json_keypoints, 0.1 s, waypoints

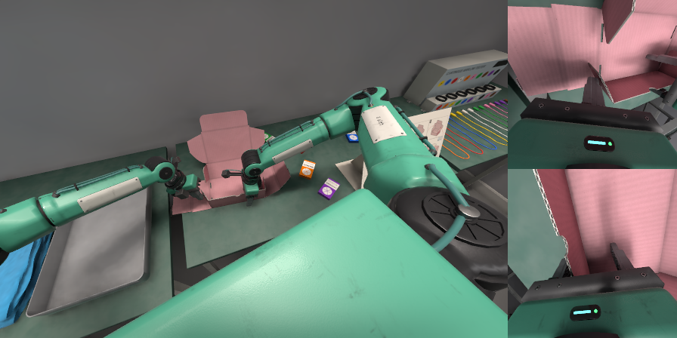R 467 -195 16, 2 12 -99, 96 -28 -1, 68. L 536 -17 53, -12 -35 -93, -42 -83 37, 0. Base. Head -29 52. Camera 117 -35 683, 55 -30 -78, -48 -88 0
{"right": {"points": [464.5, -209.5, 135.1, 424.8, -182.7, 16.5, 509.6, -207.6, 15.4]}, "left": {"points": [550.8, 24.6, 163.9, 531.6, -25.7, 56.2, 540.1, -9.1, 48.8]}, "base": [0.0, 0.0, 0.000], "head": [-0.501, 0.900]}

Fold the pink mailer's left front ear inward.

{"right": {"points": [468.1, -211.1, 123.0, 423.9, -182.3, 6.2, 510.3, -207.2, 2.0]}, "left": {"points": [555.8, -27.8, 155.0, 532.6, -69.4, 44.4, 541.2, -51.9, 38.0]}, "base": [0.0, -0.1, -0.001], "head": [-0.494, 0.900]}
